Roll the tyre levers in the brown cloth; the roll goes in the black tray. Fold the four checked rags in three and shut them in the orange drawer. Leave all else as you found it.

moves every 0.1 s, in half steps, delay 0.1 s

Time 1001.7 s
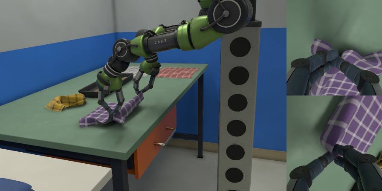C516 R493578550457590495413457477000t500494647i512506648m488506648e579501581 L468579490501599512401499512000t500504645i512498644m488494647e557496441

R534514494495504491500 L534514494496502493500
R522510496 L522510498
R512504499 L512504499
R506502498499500498500 L506502500499500498500
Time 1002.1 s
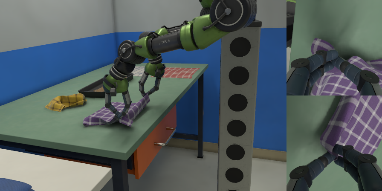C516 R498580549460592494411460479000t500494647i512506648m488506648e581501582 L473581489504599510401502513000t500504644i512498644m488494647e557496439

hold
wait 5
R498500501 L498500501
hold
hold
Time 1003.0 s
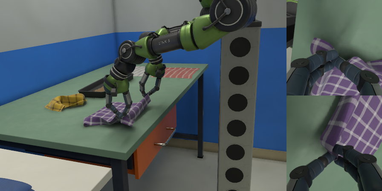C516 R498580549461592494411461479000t500494647i512506648m488506648e581501582 L473581490504599510401503513000t500504644i512498644m488494647e557496439

hold
hold
hold
hold
hold
